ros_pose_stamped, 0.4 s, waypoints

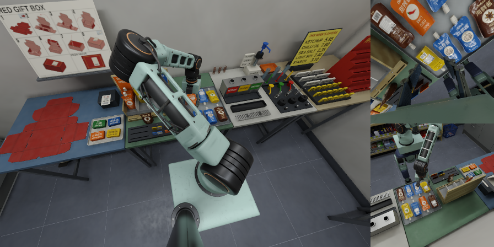R 473 -13 119, -14 4 -99, -48 -88 3, 73. Base. Camera -15 121 757, 49 -10 -87, -20 -98 0
pose: {position: {x: 0.4728, y: -0.0126, z: 0.1187}, orientation: {x: -0.966, y: 0.247, z: 0.074, w: 0.004}}
gripper: {position: 0.0729}
base: {forward: 0.0000, left: 0.0000, turn_left: 0.000}

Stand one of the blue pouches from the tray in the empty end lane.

pose: {position: {x: 0.4697, y: -0.1490, z: 0.1050}, orientation: {x: -0.995, y: -0.001, z: 0.104, w: 0.002}}
gripper: {position: 0.0778}
base: {forward: 0.0000, left: 0.0001, turn_left: 0.000}
